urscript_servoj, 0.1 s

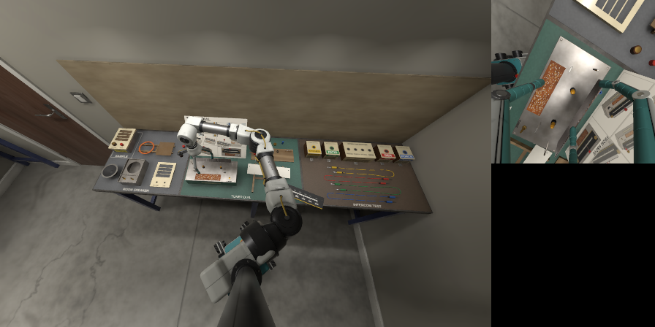R joints 84 29 -83 73 -97 92 -98, 611 -89 141, 0 0 -100, 79 -61 0, 129, tips 0 -73 199, 57 33 199, -64 37 200. Torso joints 436. Base. Head -35 62. Camera 36 -43 1080, 38 -26 -89, -57 -82 0
servoj([1.4672, 0.4977, -1.4571, 1.2706, -1.6851, 1.5977, -1.7147])
rq_move(67)
set_thumb([0.000, -0.073, 0.199])
set_index([0.057, 0.033, 0.199])
set_middle([-0.064, 0.037, 0.200])
set_torso([0.436])
set_base([0.000, 0.000, 0.0000])
set_head([-0.6059, 1.0843])

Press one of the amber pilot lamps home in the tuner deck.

servoj([1.4574, 0.4987, -1.4603, 1.2726, -1.6916, 1.5862, -1.7138])
rq_move(79)
set_thumb([0.000, -0.068, 0.199])
set_index([0.052, 0.030, 0.199])
set_middle([-0.060, 0.035, 0.199])
set_base([0.000, 0.000, 0.0001])
set_head([-0.6030, 1.0848])
